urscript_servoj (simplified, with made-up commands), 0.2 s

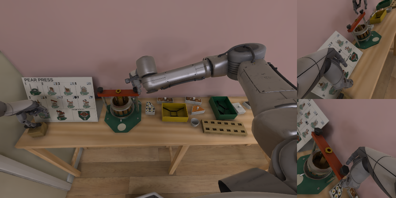R joints 72 49 -86 112 38 -64 82, 667 -92 1086, 0 -1 -100, 98 20 0, 34, tips 13 17 134, 16 88 135, 7 47 80, -11 43 72. L joints 45 82 -62 108 90 -35 -11, 605 399 1057, 0 0 -100, -72 69 0, 29, tips 13 -19 134, 16 -82 136, 7 -47 80, -11 -43 71. Torso joints 901. Base. Head -15 48. Camera 132 -19 1598, 64 -17 -75, -26 -97 0
right: servoj([1.2492, 0.8532, -1.4986, 1.9489, 0.6645, -1.1137, 1.4259])
right: rq_move(171)
right: set_thumb([0.013, 0.017, 0.134])
right: set_index([0.016, 0.088, 0.135])
right: set_middle([0.007, 0.047, 0.080])
right: set_ring([-0.011, 0.043, 0.072])
left: servoj([0.7783, 1.4325, -1.0736, 1.8864, 1.5656, -0.6150, -0.2000])
left: rq_move(184)
left: set_thumb([0.013, -0.019, 0.134])
left: set_index([0.016, -0.082, 0.136])
left: set_middle([0.007, -0.047, 0.080])
left: set_ring([-0.011, -0.043, 0.071])
set_torso([0.901])
set_base([0.000, 0.000, 0.0000])
set_head([-0.2629, 0.8389])

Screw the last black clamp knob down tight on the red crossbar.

right: servoj([1.2489, 0.8529, -1.4979, 1.9488, 0.6625, -1.1139, 1.4268])
right: rq_move(177)
right: set_thumb([0.014, 0.020, 0.134])
right: set_ring([-0.011, 0.043, 0.071])
left: rq_move(183)
left: set_ring([-0.011, -0.044, 0.071])
set_base([0.000, 0.000, 0.0005])
set_head([-0.2602, 0.8382])
